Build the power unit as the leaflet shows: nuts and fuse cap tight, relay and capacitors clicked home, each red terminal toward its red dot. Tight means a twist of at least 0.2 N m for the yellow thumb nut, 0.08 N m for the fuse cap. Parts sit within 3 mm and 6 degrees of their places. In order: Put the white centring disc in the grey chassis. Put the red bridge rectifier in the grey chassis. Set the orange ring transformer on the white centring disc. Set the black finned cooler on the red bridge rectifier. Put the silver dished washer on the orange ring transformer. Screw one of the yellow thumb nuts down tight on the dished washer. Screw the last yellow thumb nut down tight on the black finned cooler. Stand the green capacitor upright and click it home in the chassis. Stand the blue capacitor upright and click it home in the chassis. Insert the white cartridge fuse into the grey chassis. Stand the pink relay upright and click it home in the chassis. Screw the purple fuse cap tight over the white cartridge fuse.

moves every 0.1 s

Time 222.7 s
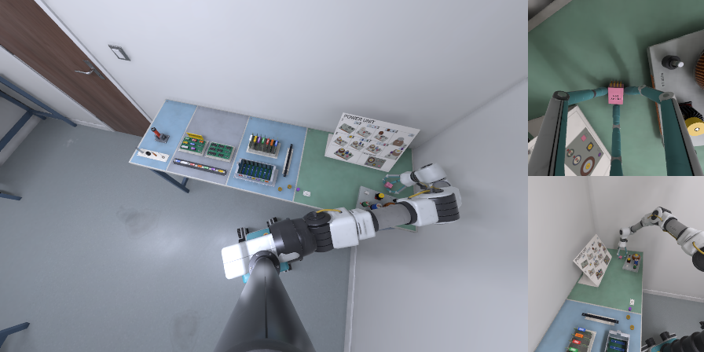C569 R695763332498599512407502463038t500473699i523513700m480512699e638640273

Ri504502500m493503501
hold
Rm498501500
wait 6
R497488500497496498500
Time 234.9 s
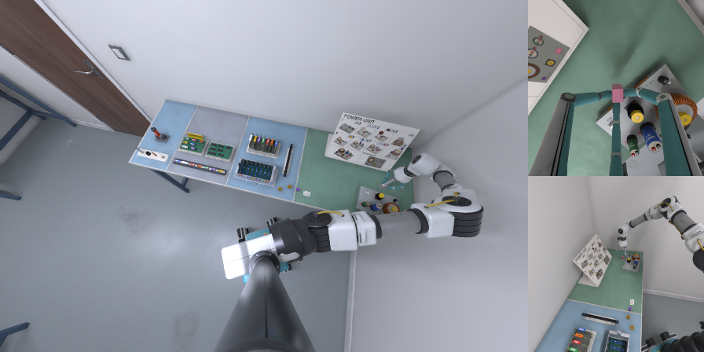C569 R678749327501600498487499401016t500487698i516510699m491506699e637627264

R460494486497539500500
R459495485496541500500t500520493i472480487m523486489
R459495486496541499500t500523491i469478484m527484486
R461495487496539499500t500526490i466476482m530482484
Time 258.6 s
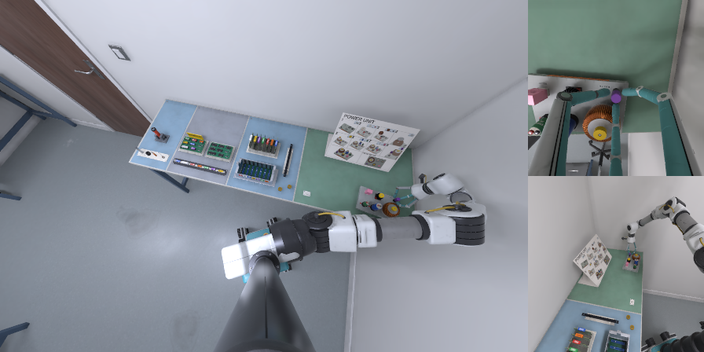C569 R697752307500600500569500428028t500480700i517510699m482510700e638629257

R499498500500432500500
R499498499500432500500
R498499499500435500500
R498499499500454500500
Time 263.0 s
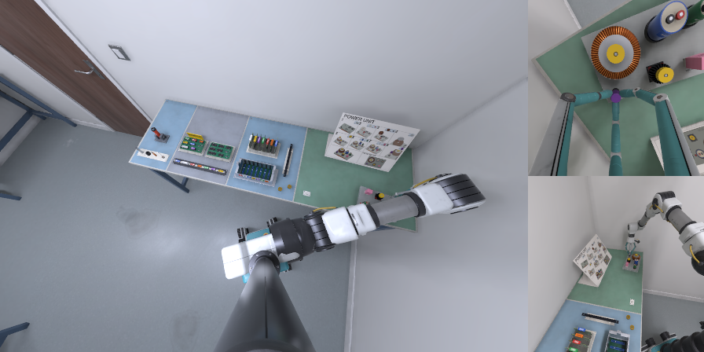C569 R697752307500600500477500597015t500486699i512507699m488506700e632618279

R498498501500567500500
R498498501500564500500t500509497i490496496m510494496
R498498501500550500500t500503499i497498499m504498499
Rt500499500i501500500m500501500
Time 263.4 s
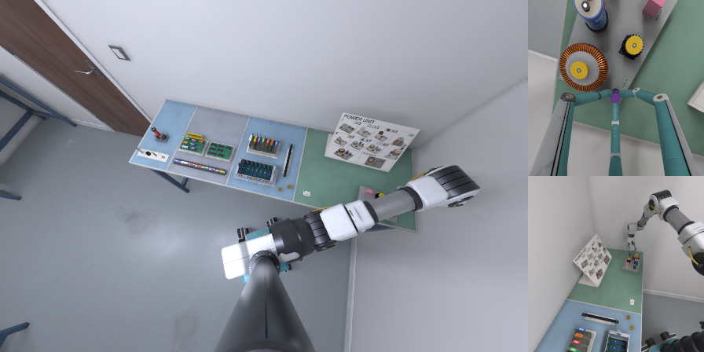C569 R697752307500600500549500587016t500485700i511507699m487506700e630618284

R498498500500493500500t500499500i502501500m500501500
R498498499500461500500t500498500i502502500m499501500
R499498499500440500500t500498500i503502500m499501500
R499498498500432500500t500497499i503502500m497502499
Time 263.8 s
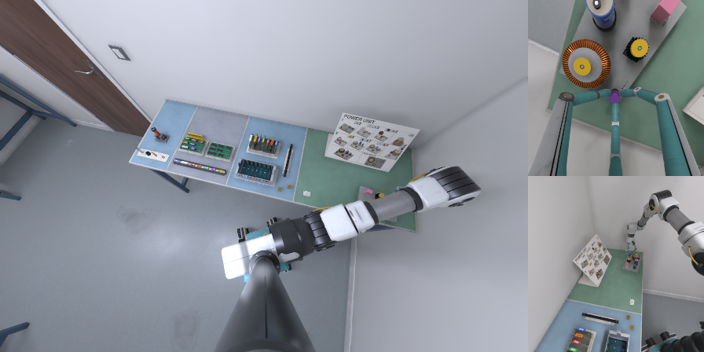C569 R697752307500600500523500597021t500482700i514508699m485507700e631618282

R499499499500431500500i502501500
R499499499500431500500t500499500
R499499499500430500500i501500500m499501500
R499499498500430500500e509516482
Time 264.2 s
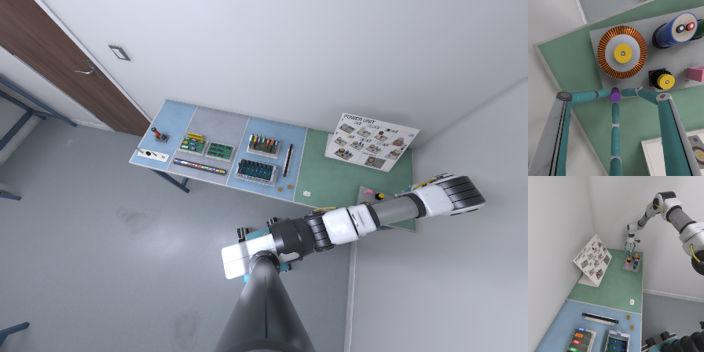C569 R697752307500600500444500583026t500480699i516509699m482509699e633619276

R499498499500430500500i501501501
R499499499500431500500i501501501m500501500
R499498499500431500500
R498499499500431500500
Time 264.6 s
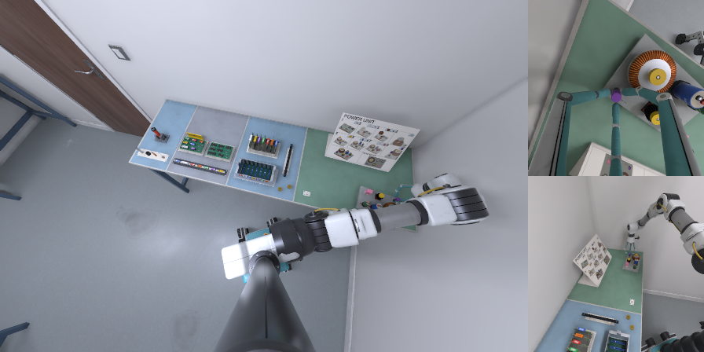C569 R697752307500600500401500515027t500480699i517510700m482510699e635621270

R498498499500431500500
R499499499500431499500
R499498499500430500500
R499499499500434500500
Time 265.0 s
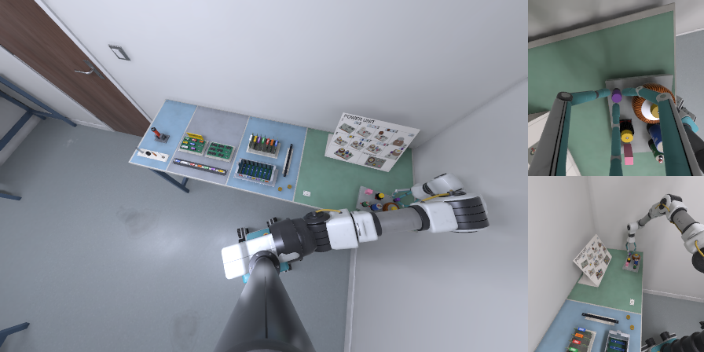C569 R697752307500600500422500437027t500480699i517510700m482510699e636623265

R498499499500453500500
hold
hold
Rt500503500i497498500m502499500
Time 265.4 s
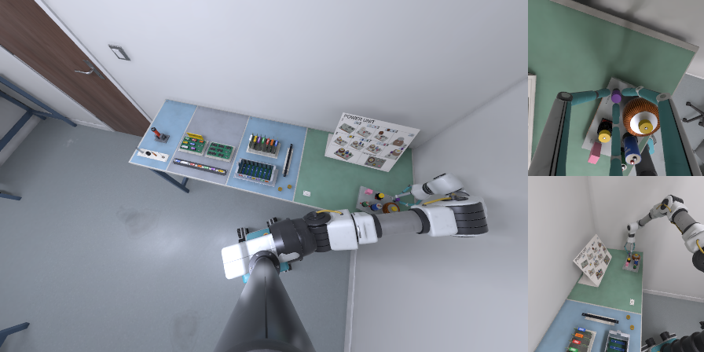C569 R697752307500600500454500411027t500480699i517510700m482510699e636624263

Rt500505500i495497500m504498500
Rt500505500
R499498499500500500500t500505500i495497500m504498500
Rt500505500i499499500m504498500
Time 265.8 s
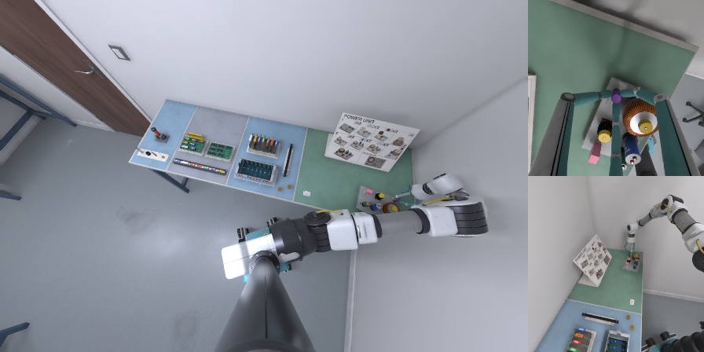C569 R697752307500600500454500411017t500486700i513508700m486508699e636624263

Rt500500499m504498500
Rt500505498i493496497m505497498
Rt500509497i487492495m510494496
Rt500510497i487492495m511494495
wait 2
R498498500500510500500
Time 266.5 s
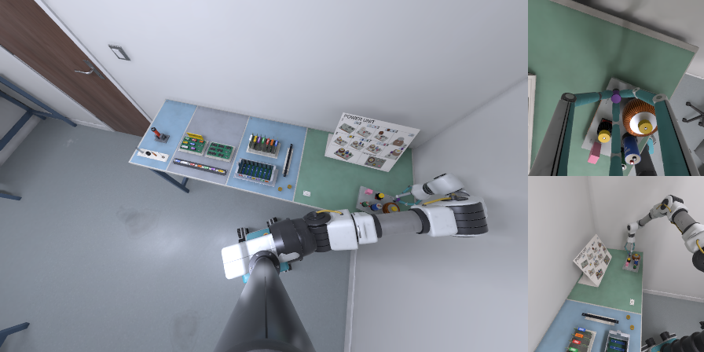C569 R697752307500600500454500411015t500487699i512507700m488507699e636625263

R498498500500527500500
R498498499500539500500
R498498499500539500500
R498498499500534500500
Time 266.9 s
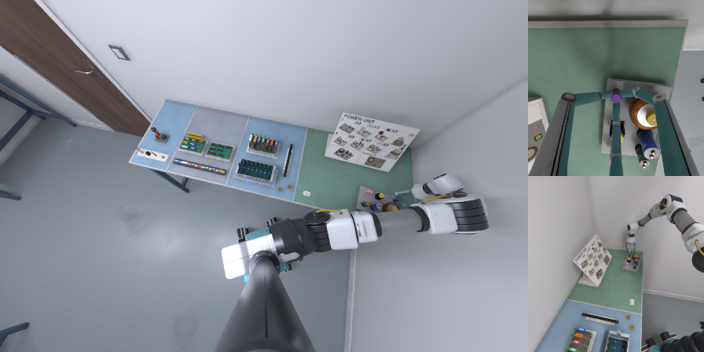C569 R697752307499600500426500433015t500487699i512506700m488508699e636623265

R498498499500530500500i487494495m509492496
R498498499500528500500
R498498499500528499500
R498498499500528499500
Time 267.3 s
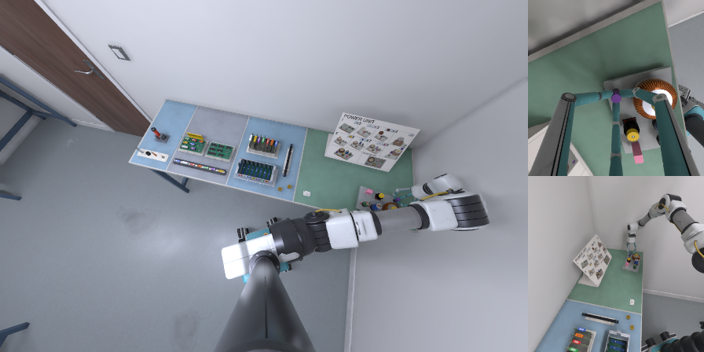C569 R697752306500600500407500463015t500487699i512507699m488507699e635622267

R498498499500528500500
R498498500500528500500
R498498500500528500500
R498498499500528500500
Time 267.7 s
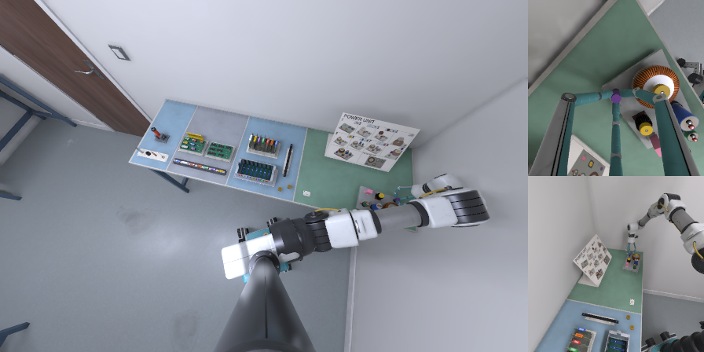C569 R697752306500600500400500491015t500487699i512507699m488507699e634621269

R498498499500528500500e502509505
R498498499500528500500
R498498500500528500500
R497498500500528500500
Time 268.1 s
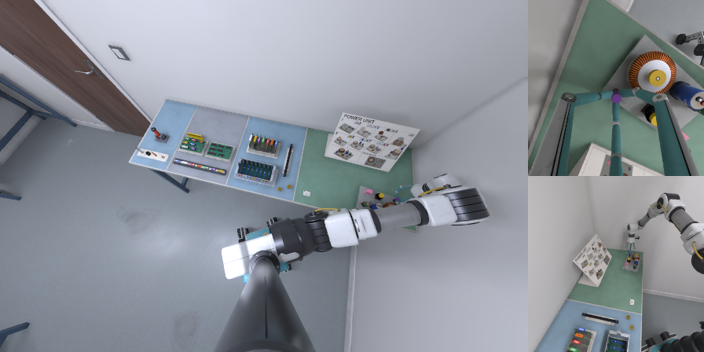C569 R697752306500600500404500529015t500487699i512506699m488508699e634621270

R497498500500528500500
R497497499500528500500t500510497i486496495m510491496
R497498499500528500500t500512496i484496494m510490495
R497498499500528500500t500514496i482495494m511489495
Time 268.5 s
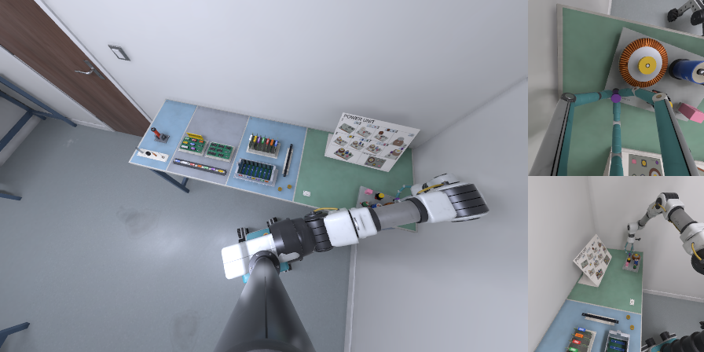C569 R697752306500600500419500559015t500486699i513505699m489508699e633620273

R497498500500528500500t500514495i481495493m512487494
R498497500501525500500i481497494m512486494
R498497500501519500500i482499494m511484493
R498497500500514500500i481500494
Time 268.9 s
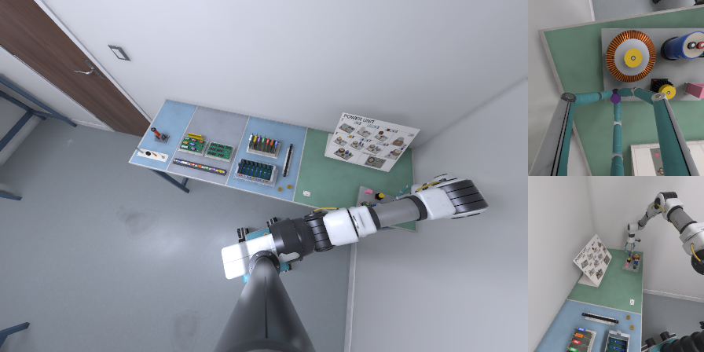C569 R696752306500600500440500580014t500487699i512503699m490510699e632619275

R498498499500500500500i481501494m510482493
hold
hold
Ri480502494m510481493
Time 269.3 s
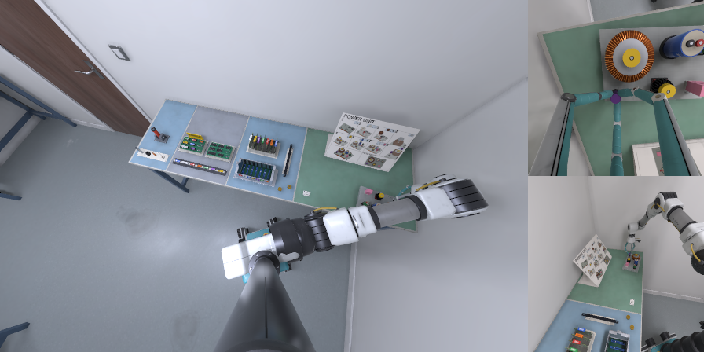C569 R696752306500600500440500580014t500487699i512504699m489510699e632619275

R498498500
Rt500512496i483499495m512484494
Rt500506498i491500498m506492497
Rt500499500i500499500m502502500
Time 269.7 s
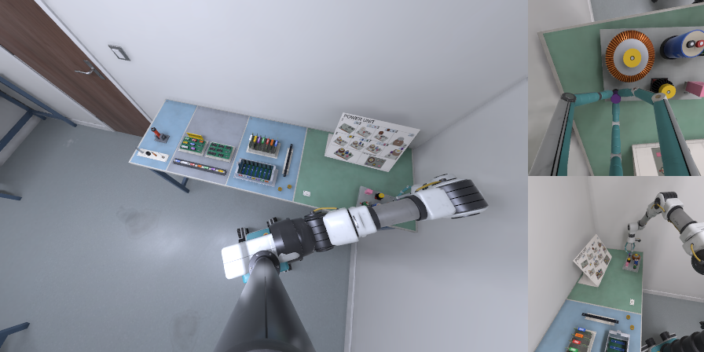C569 R696752306500600500440500580015t500486699i512504699m487508699e632619275

Rt500499500i501501500m501503500
Rt500499500i501502500m500502500
Rt500499500i501502500m499502500
Rt500497500i502502500m497502500
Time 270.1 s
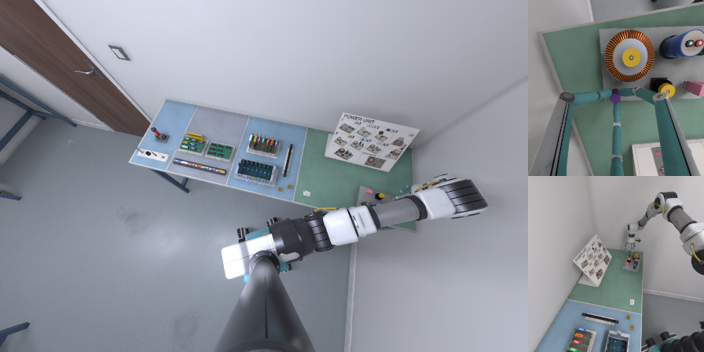C569 R696752306500600500440500580019t500484699i514505699m486510699e633619275

Rt500495500i504504500m496501500
Ri504504500m497500500
Ri502504500m498499500
Ri501502500
hold
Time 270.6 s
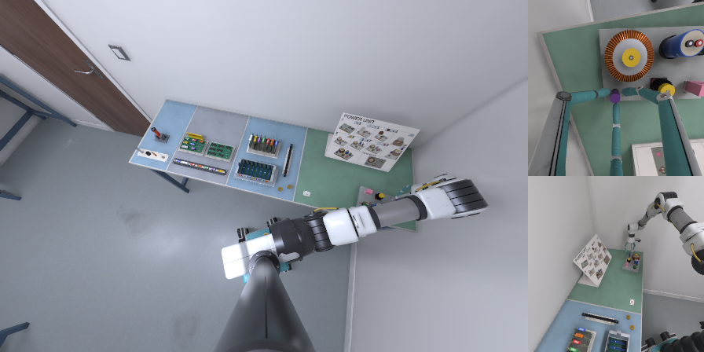C569 R697752306500600500440500580029t500479699i518510700m482511699e633619275

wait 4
R500498499
hold
hold
R498499499
hold
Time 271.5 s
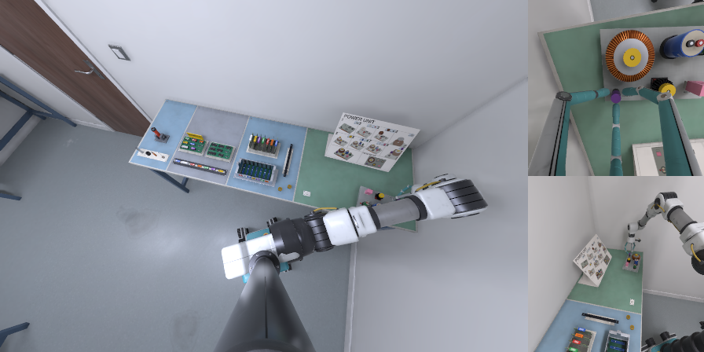C569 R697752306500600500440500580029t500479699i518510700m482511699e633619275

hold
R499492499
R499483499
R500474497
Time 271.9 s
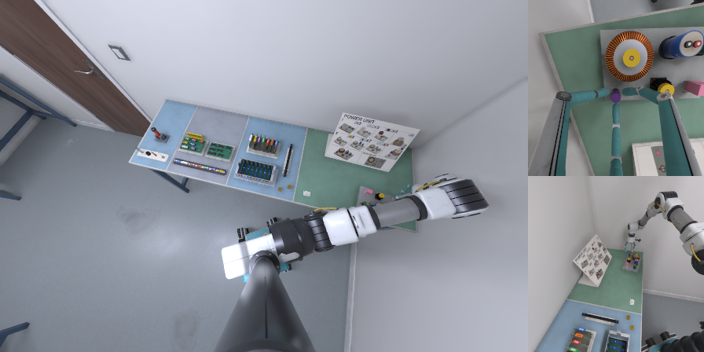C569 R697750306500600500440500580029t500479699i518510700m482511699e632618274

R500469493t500499500i501501500m499500500
R502466486t500494500i505503500m494503500
R505461478t500488500i510506500m490506500
R507456471t500487500i512507500m488507500
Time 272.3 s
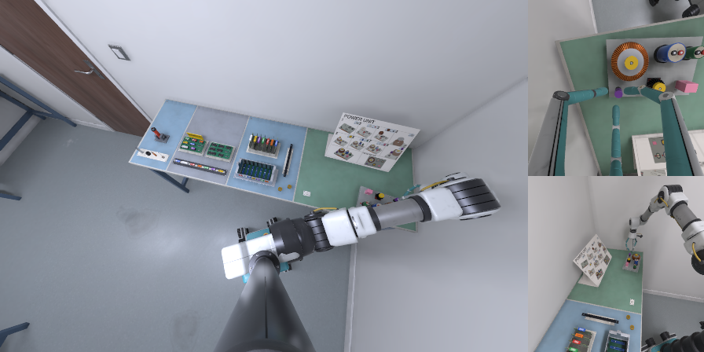C569 R698740302500600500440500580042t500472699i523513700m477513699e630610272

R508452465
R508451464
R508452465t500499500
R507458470
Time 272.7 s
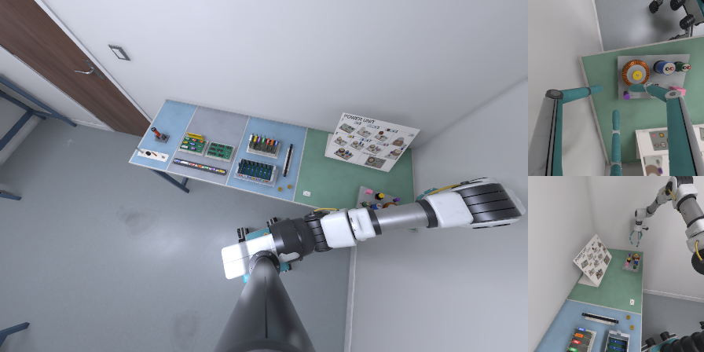C569 R701723291500600500440500580060t500464699i532518700m469518699e626601266

R505467477
R503479485
R500489493
hold
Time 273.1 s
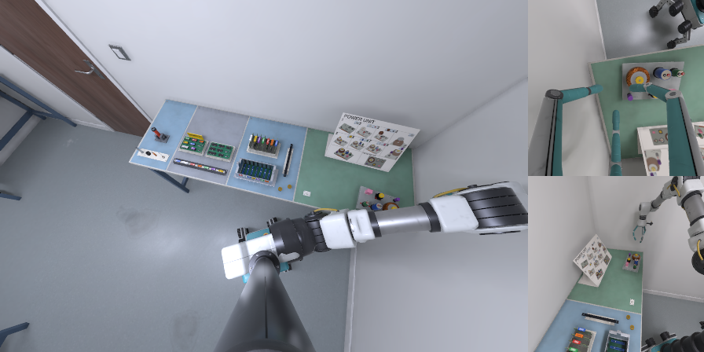C569 R703715285500600500440500580060t500464699i532518700m469518699e624597263

hold
hold
hold
hold
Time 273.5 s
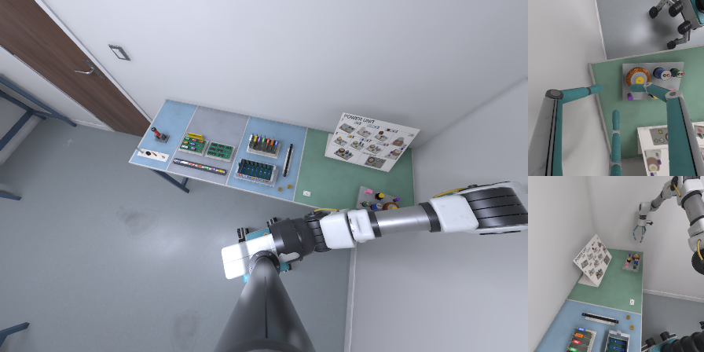C569 R703715285500600500440500580060t500464699i532518700m469518699e624597263

hold
R498499500
hold
hold
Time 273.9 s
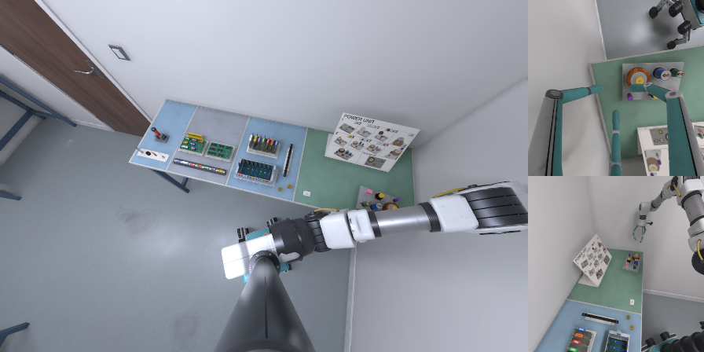C569 R703715285500600500440500580060t500464699i532518700m469518699e624597263

done
